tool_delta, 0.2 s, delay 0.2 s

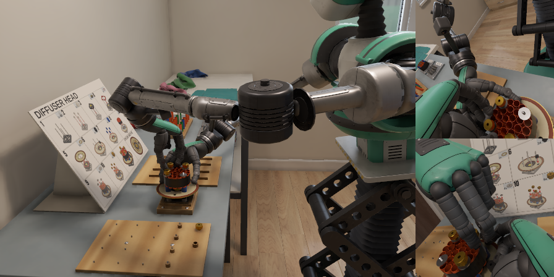R -87 418 845, -9 50 -86, -100 -2 9, 46, tips 18 5 125, 15 89 126, 6 44 74, -10 40 66, -21 39 59. L -106 368 843, 0 100 0, -64 0 -77, 24, tips 15 -27 124, 24 -66 125, 6 -66 125, -10 -39 64, -22 -39 57. Base. Camera 1296, -1 34 94, 100 2 0

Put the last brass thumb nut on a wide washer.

R496500502500499501499t499500500i498499499m500500500l500500500 L503503490500500493504t500502500i500498500m500498500r500499502l500500502 B500500500
